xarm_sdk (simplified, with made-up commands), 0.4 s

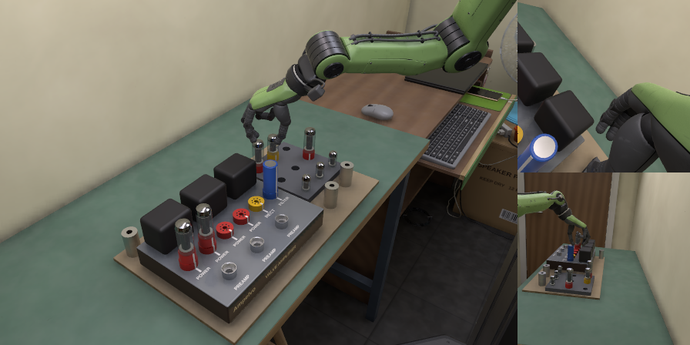R 453 -348 174, 2 -8 -100, 88 -47 5, 36, tips 15 22 124, 24 73 125, 6 73 125, -10 40 66. Base. Camera 635 435 653, -17 -80 -58, -98 21 -1
arm.set_servo_cartesian([452.5, -348.1, 174.1, 176.9, 3.3, 62.0])
arm.set_gripper_position(316)
arm.move_thumb(15.2, 22.5, 124.1)
arm.move_index(23.7, 73.3, 125.4)
arm.move_middle(5.9, 72.9, 125.4)
arm.move_ring(-9.9, 40.2, 65.8)
base.move(0.0, 0.0, 0.0)

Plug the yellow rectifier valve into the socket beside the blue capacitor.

arm.set_servo_cartesian([424.7, -432.0, 144.4, 174.7, 1.8, 51.3])
arm.set_gripper_position(331)
arm.move_thumb(15.2, 20.3, 124.0)
arm.move_index(23.6, 72.7, 125.3)
arm.move_middle(5.8, 73.7, 125.1)
arm.move_ring(-9.9, 40.2, 66.5)
base.move(0.1, 0.0, 0.0)
